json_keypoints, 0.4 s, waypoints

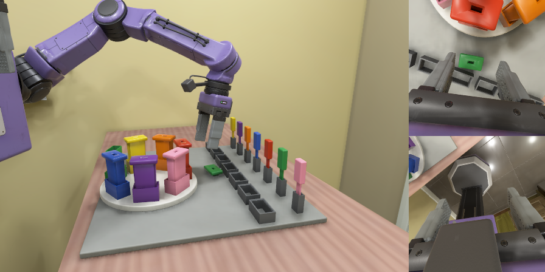R 335 -131 1177, 0 0 -100, 0 -100 0, 94. L 556 263 979, -19 -12 -97, -55 84 1, 66. Base. Camera 646 -385 1174, -14 95 -27, 99 14 -1
{"right": {"points": [335.2, -130.6, 1296.7, 335.3, -73.5, 1176.7, 335.2, -187.5, 1176.6]}, "left": {"points": [579.3, 277.1, 1095.7, 532.9, 299.3, 979.0, 580.1, 227.0, 978.4]}, "base": [0.0, 0.0, 0.000]}

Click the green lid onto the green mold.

{"right": {"points": [334.4, -130.0, 1296.9, 334.5, -73.0, 1176.9, 334.4, -187.0, 1176.9]}, "left": {"points": [593.9, 278.1, 1016.5, 549.9, 302.4, 899.3, 595.2, 228.8, 898.9]}, "base": [0.2, 0.0, 0.000]}
